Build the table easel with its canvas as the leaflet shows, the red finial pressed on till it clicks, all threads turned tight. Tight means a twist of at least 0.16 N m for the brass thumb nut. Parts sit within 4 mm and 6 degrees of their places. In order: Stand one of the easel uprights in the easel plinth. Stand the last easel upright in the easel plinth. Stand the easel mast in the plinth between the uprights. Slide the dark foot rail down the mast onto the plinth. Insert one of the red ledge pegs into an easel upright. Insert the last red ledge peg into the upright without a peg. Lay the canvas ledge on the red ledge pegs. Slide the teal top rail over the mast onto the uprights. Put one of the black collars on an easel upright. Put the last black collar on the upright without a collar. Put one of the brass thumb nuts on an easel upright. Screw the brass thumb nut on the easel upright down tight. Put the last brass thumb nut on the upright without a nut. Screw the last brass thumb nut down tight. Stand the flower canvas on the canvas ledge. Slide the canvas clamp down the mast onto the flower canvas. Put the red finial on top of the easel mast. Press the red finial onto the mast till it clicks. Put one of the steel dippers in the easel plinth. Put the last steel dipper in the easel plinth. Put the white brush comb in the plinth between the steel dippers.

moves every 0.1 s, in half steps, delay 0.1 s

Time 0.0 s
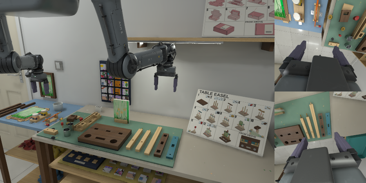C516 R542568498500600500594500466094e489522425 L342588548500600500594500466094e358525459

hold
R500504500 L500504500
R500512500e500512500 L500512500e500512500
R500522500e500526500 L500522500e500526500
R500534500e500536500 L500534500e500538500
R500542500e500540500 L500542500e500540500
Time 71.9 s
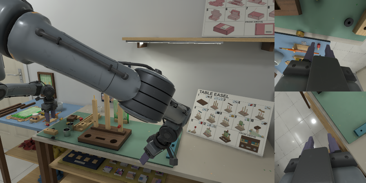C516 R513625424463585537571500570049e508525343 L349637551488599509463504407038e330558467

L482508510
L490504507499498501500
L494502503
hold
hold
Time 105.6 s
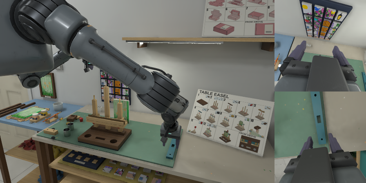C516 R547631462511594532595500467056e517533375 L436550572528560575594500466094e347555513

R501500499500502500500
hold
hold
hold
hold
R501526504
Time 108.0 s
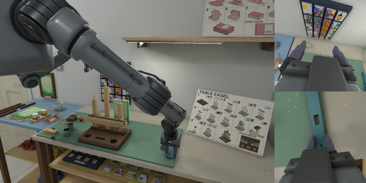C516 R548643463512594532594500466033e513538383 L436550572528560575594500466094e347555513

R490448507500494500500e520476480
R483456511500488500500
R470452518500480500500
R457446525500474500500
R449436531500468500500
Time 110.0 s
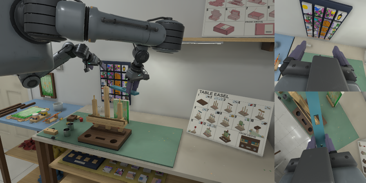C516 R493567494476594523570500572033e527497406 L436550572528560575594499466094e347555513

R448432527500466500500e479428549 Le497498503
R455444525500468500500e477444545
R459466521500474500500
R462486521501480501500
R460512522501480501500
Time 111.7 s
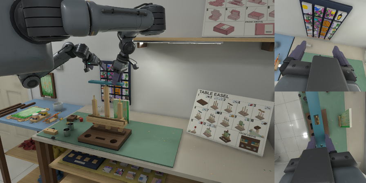C516 R472560505468594511534500594033e516483428 L436550572528560575594499466094e347555513

R499510496
R500518497
R500518500
R501516501
R501520501
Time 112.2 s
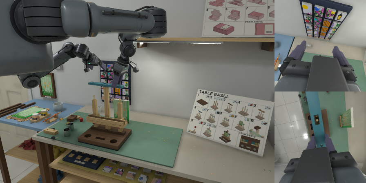C516 R472564505467594512535501594033e516486427 L436550572528560575594500466094e347555513

R500526500
R499536499
R500544500
R500544500
R500536500
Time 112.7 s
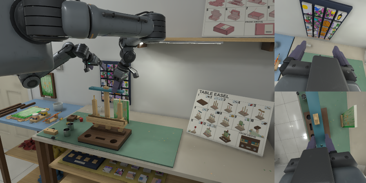C516 R472573505467594512535501594033e516490427 L436550572528560575594500466094e347555513

R500528500
R500520500
R500516500e499500501
R501518499
R500522500
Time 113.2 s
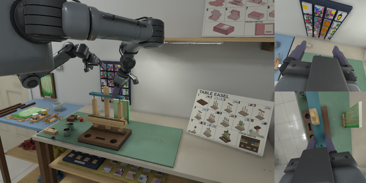C516 R472580505467594512535500594033e515494428 L436550572528560575594499466094e347555513

R500526500
R500524500
R501520501
R501512501
hold
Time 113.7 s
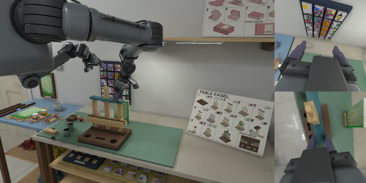C516 R472586505467594512535500594033e514497429 L436550572528560575594499466094e348555513

R499504499500500500500
hold
R499504499500500500514
R499502499
hold
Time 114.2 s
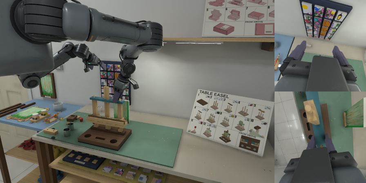C516 R472587505468594512535500594033e514497429 L436550572528560575594499466094e347555513

hold
hold
hold
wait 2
R509476494 L480514483500506500460
R520456489500500500540 L458530466499514501460
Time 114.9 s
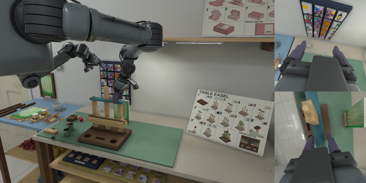C516 R472587505467594512535500594047e514497429 L436550572528560575594499466094e348555513

R524464485501504501540 L442542456499518501460
R527480482503506503540 L438544454499518501500
R527494479504510504540 L437542456497518503500e350390516
R530504473506516509540 L444542454497520503466e364372511
R534512469507518510500 L446540455499520501500e390354516
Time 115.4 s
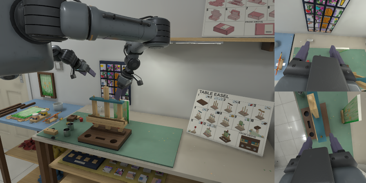C516 R479579500466593516539498592068e520494420 L421560561538561569588500452064e315540513

R534516469508518509500 L451534459499516501500e424366519
R537516469508518509500 L455530463499514499500e449404500
R540518466507518507500 L458532463499514499500e454460462
R544520459508522509500 L448538456499516501500e444508409
R553524451511526511500 L435546449497520503500e436526361
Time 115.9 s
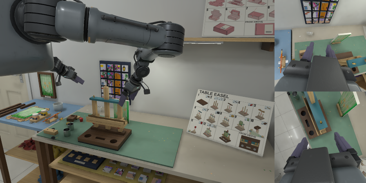C516 R489584491463588529555496583094e527500401 L408570549548563561578500438044e294511512

R557526447510526513500 L430548446499520501500e443518346
R553524454511524511500 L435542452499518501500e460504363
R548520461510524510500 L444538457499518501500e478512364
R548520458510524510500 L445540456499518501500e499532340
R551522455511524511500 L441544452499518501500e522540332
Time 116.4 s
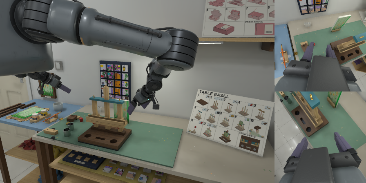C516 R503590479463581546574495567094e530505376 L391581536557564551566501425044e281516474

R555524451511526511500 L438546449497520503500e535534350
R560524449511528511500 L432548446497520503500e543524373
R560524449511528511500 L431548445497520500500e541514400
R553522454511524511500 L438542449497520500500e531508435
R538516468508518509500 L455530463499514501500e520504463
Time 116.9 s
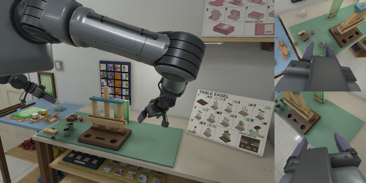C516 R519596465469571563589498546094e526508357 L372594522565566538550500414044e290523435

R517508486 L479514484499506501500e509502486
R506502497
hold
hold
L504504496501508507500e504510504
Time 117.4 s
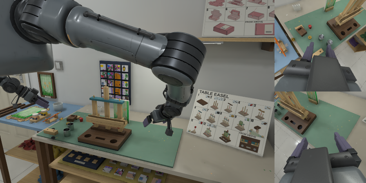C516 R524598460471567568592500539094e525508352 L366598517567567533544500410044e293524430

R500500500 L506506492503518511500e507520507
L509506489504524516500e507522513
L509508486503526520500e504522518
L510508484504528521500e503522523
L510508484504528521500e504524524
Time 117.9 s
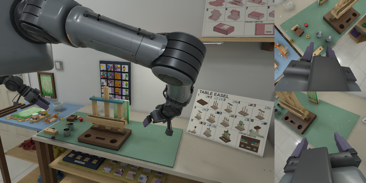C516 R524598460471568568592500539094e525508352 L368600514563574524529507404044e294528433

L509508486503528520500e507528527
L509508486503528520500e507526530
L509506486504528521500e497516537
L509506486504530521500e487508547
L509508486503530520500e484504552
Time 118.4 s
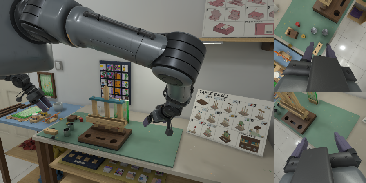C516 R524598460472568568592500539094e525508352 L371602510552585512500514401044e295535441

L507508487503528520500e484500558
L506508486503528520500e477492568
L507506487504528518500e481492572
L507506487503528520500e490498575
L509506486504528521500e491492588
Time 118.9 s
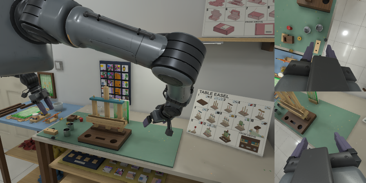C516 R524598460471568568592500539094e525509352 L373604507537593502470515406044e291534458

L507506487504528521500e491482605
L504506487503528520500e499476616
L506506489503528520500e511476622
L507506487503528520500e526480623
L507506487503528520500e543490618
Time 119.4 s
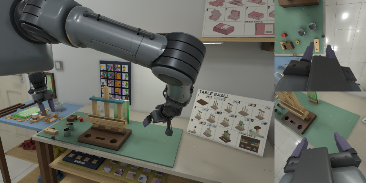C516 R524598460471568568592500539094e525508352 L375606503518598499443509418044e291530486

L504506490503528520500e553502602
L504504490503524517500e556504585
L503502492503520514500e553494577
L500502497e532486550
hold
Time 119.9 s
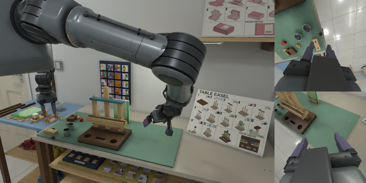C516 R524598460471568568592500539094e525508352 L376607500501600500424501435044e305528513

hold
hold
hold
hold
hold
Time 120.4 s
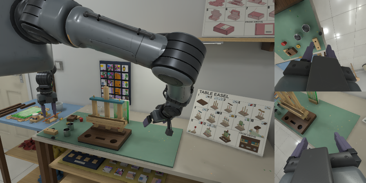C516 R524598460471568568592500539094e525509352 L376607500500600500424500435044e306527515

L503502497500502500500
L507504493e508502509
L511504492499502499500e511498511
L516506493497502497500e511498511
L518510487496502496500e513498513
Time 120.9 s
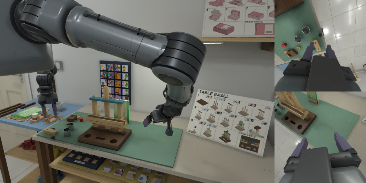C516 R524598460472568568592500539094e525508352 L378608499501600499423500436044e307527517

L520512483494502497500e518498518
L520512483496502499500e523500523
L521512485497502497500e521496524
L517514483497504497500e520490526
L511516486497504497500e520486526
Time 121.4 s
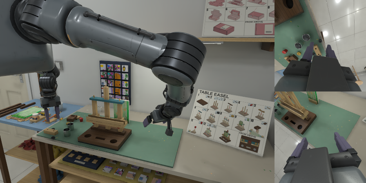C516 R524598460471568568592500539094e525509352 L383611494504600496421500438044e312527522

L510518490496502499500e521486527
L507518493e523484526
L501518499e520478526
L496520501501500501500e517480526
L490520504e517480523
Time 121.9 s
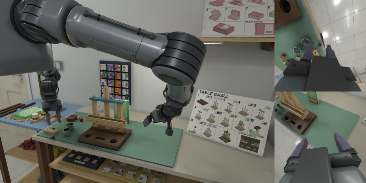C516 R524598460472568568592500539094e525508352 L385617492504600494421499439044e318523529

L489518508501500501500e515476521
L484516513503498503500e513478518
L482516515503498503500e511476517
L480514517503498503500e507476516
L482512518504496501500e507478513
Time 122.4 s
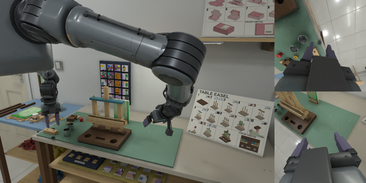C516 R524598460471568568592500539094e525508352 L381622495502600496421499439044e323517535

L483512517504496501500e506482511
L484508515e503484506
L487506513501498501500e503486506
L487506510501498501500e504490504
L493504507501498501500
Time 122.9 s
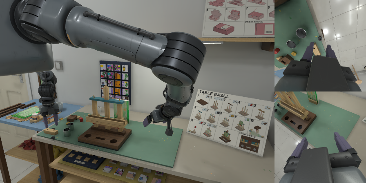C516 R524598460471568568592500539094e525508352 L377624500500600499423500436044e324512537

hold
hold
hold
hold
L501528499
L501558499
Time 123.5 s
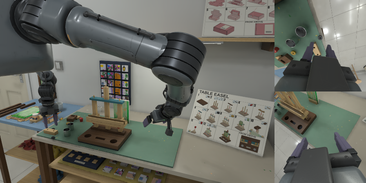C516 R524598460471568568592500539094e525508352 L376625500500600500423500436044e324511538

L503566497
L501560499
L501554501501500499500
L501548501e520524497
L500528500
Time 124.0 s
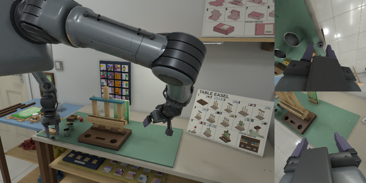C516 R524598460471568568592500539094e525508352 L376642500500600500423500436044e330520536

hold
hold
L500500500500500500460
L500500500500500500460
L500500500500500500460
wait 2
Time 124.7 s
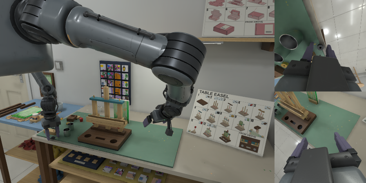C516 R524598460471568568592500539094e525508352 L377644500500600500423500436044e331522536

L501500499500500500465
hold
L500500500
hold
hold
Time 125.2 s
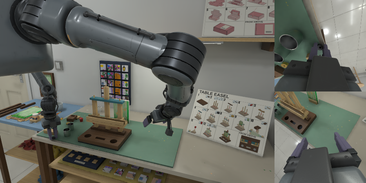C516 R524598460471568568592500539094e525509352 L377644500500600500423500436021e331522536

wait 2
L503476500
L508450497
L524440496500504500500
L544440493500508500500
L564436490499510501500
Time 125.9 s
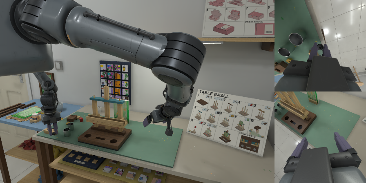C516 R524598460471568568592500539094e525509352 L379636500501600500423500437021e330519537

L574432489499512501500e568498523
L578430488501512501500
L579430489501512501500
L578430488500512500500
L578430488500514500500e599478517
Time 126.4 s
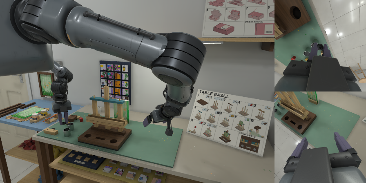C516 R524598460471568568592500539094e525508352 L399616496500600500416500446021e347518543

L579430486499514501500e616452520
L579430489499512501500e617428516
L578430488500512500500e615410508
L578430488500512500500e610400495
L579430489500512500500e598396485
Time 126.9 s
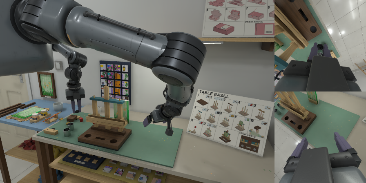C516 R524598460471568568592500539094e525508352 L421597493501600500410501457021e377503546

L581434493500514500500e579410481
L586442499499514501500e562440475
L592452505499514501500e551462478
L598464516500514500500e548474475
L600478524500512497500e548466469
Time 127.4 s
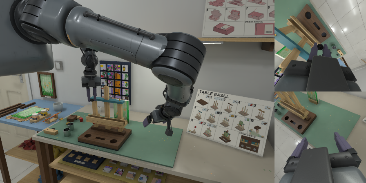C516 R524598460471568568592500539094e525508352 L444579491499600500405499469021e399482541

L597488530499510499500e550462465
L599492537501512499500
L592498536501512499500
L573504529500510500500
L548508520
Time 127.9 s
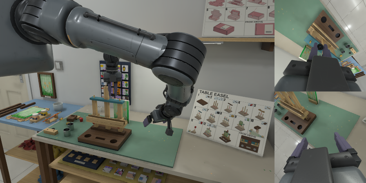C516 R524598460472568568592500539094e525509352 L471576500500600500402500480021e412476531

L525514511501502499500
L510514504
L503512503
hold
hold
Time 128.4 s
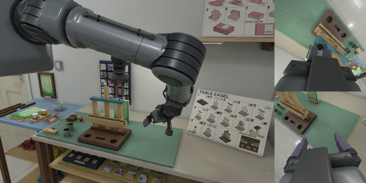C516 R524598460471568568592500539094e525509352 L479579503500600500402500483021e417478528

hold
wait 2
L499504496
L496508493497500500500
L497510494
L500510500
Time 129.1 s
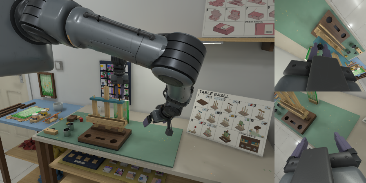C516 R524598460471568568592500539094e525509352 L478580502500600500402500483021e417479528

L501514501
L500516500
L499516499
L500514500
L500508500
